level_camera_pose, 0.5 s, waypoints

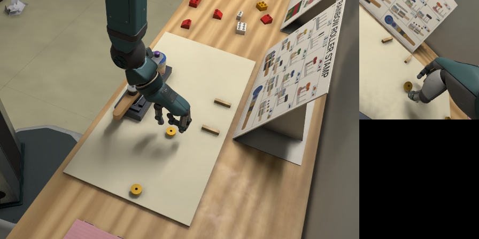R 47 707 551, -1 100 0, 92 0 -38, 26, tips 15 18 124, 15 75 126, 6 43 74. Base. Camera 763, 7 78 63, 100 -10 0
R512677388499600500592500462026t500500500i500500500m500500500 B500500500

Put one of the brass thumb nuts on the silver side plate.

R512684389499600500592500462019t500505501i500495500
